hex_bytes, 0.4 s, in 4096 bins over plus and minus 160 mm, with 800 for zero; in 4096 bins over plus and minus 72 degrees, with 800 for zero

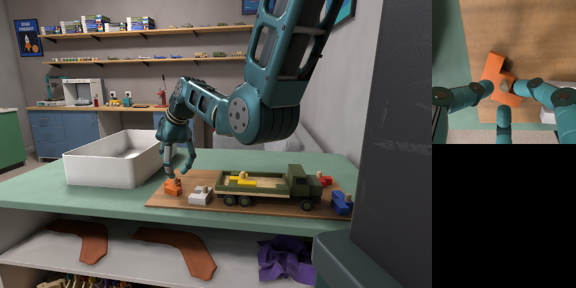R -121 258 675, -4 100 6, 73 7 -68, 28, tips 0 -23 152, 19 11 153, -20 11 153. Base. Camera 329, 0 26 97, 100 1 0

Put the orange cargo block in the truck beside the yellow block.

8047EF9027A97E9806CF8800800800800800800800800800800800800
